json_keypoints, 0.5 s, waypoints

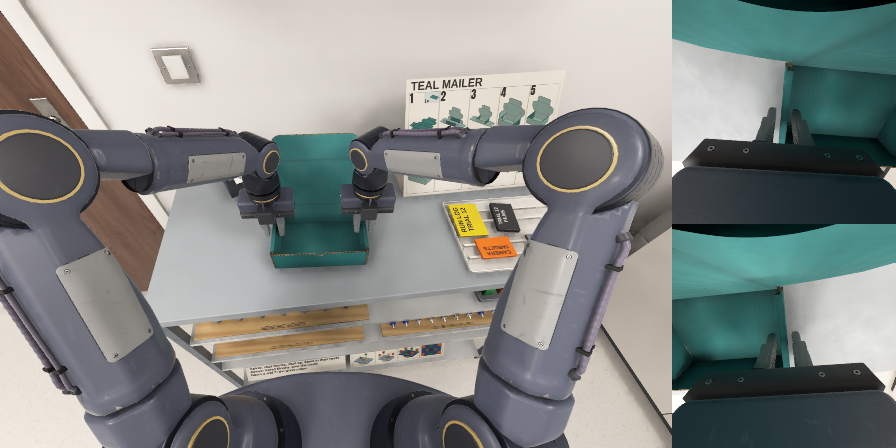R 484 -66 924, 0 0 -100, 4 -100 0, 22. L 474 144 923, 0 0 -100, 5 -100 0, 22. Base. Head 0 52. Camera 49 0 1493, 61 0 -79, 0 -100 0
{"right": {"points": [484.0, -66.8, 1044.3, 483.6, -45.5, 924.4, 485.4, -87.4, 924.3]}, "left": {"points": [473.4, 143.8, 1043.2, 475.0, 123.1, 923.1, 472.9, 165.4, 923.2]}, "base": [0.0, 0.0, 0.000], "head": [-0.001, 0.908]}

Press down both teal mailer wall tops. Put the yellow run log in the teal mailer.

{"right": {"points": [484.4, -79.2, 1058.4, 484.0, -57.6, 938.5, 486.0, -99.5, 938.3]}, "left": {"points": [473.7, 155.2, 1058.9, 474.7, 134.1, 938.9, 472.5, 176.4, 938.9]}, "base": [0.0, -0.2, 0.000], "head": [-0.003, 0.908]}
